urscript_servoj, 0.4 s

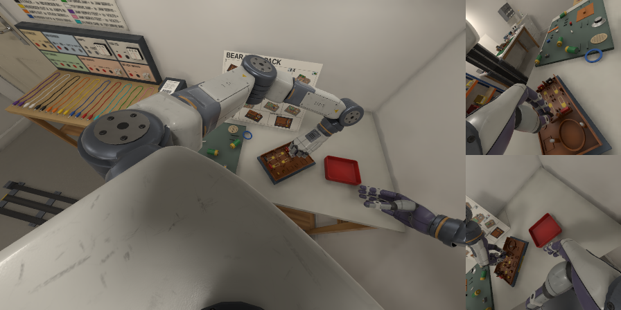R joints 50 60 -66 104 -78 47 -119, 488 -141 146, -35 84 -41, 80 4 -61, 96, tips 15 -12 123, 21 106 124, 4 106 125, -13 107 122, -28 104 102. L joints 78 15 -101 63 -74 104 33, 511 115 73, 0 0 -100, 96 -28 0, 1, tips 15 -39 124, 23 -56 125, 6 -55 125, -10 -42 56, -22 -42 51. Torso joints 758. Base. Head 47 60. Camera 95 48 632, 33 36 -87, 74 -68 0
servoj([0.8643, 1.0527, -1.1550, 1.8189, -1.3696, 0.8130, -2.0774]) # right
rq_move(0) # right
set_thumb([0.015, -0.012, 0.123]) # right
set_index([0.021, 0.106, 0.124]) # right
set_middle([0.004, 0.106, 0.125]) # right
set_ring([-0.013, 0.107, 0.122]) # right
set_little([-0.028, 0.104, 0.102]) # right
servoj([1.3608, 0.2551, -1.7569, 1.0946, -1.2968, 1.8150, 0.5740]) # left
rq_move(252) # left
set_thumb([0.015, -0.039, 0.124]) # left
set_index([0.023, -0.056, 0.125]) # left
set_middle([0.006, -0.055, 0.125]) # left
set_ring([-0.010, -0.042, 0.056]) # left
set_little([-0.022, -0.042, 0.051]) # left
set_torso([0.758])
set_base([0.000, 0.000, 0.0000])
set_head([0.8264, 1.0553])

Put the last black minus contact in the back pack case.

servoj([1.3527, 0.2553, -1.7600, 1.0908, -1.3059, 1.8043, 0.5667]) # left
rq_move(255) # left
set_thumb([0.017, -0.054, 0.118]) # left
set_index([0.022, -0.048, 0.122]) # left
set_middle([0.006, -0.048, 0.121]) # left
set_little([-0.021, -0.042, 0.051]) # left
set_base([0.000, 0.000, 0.0004])
